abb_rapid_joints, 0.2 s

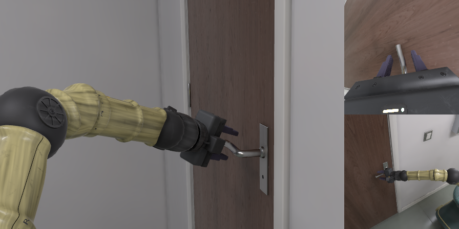R joints 9 45 -37 72 -47 5 0, 702 -443 1023, 59 -73 -34, 0 -42 91, 50. Torso joints 502. Camera -199 -162 1271, 97 -17 -18, -18 -98 -4
MoveAbsJ [9.4,44.7,-36.6,72.1,-46.7,5.1,0.2], vmax, fine, tool0;
g_MoveTo 49.9;
Set_torso [502.4];

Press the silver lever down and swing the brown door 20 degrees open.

MoveAbsJ [12.9,46.8,-32.6,67.5,-46.5,7.4,-1.3], vmax, fine, tool0;
g_MoveTo 9.9;
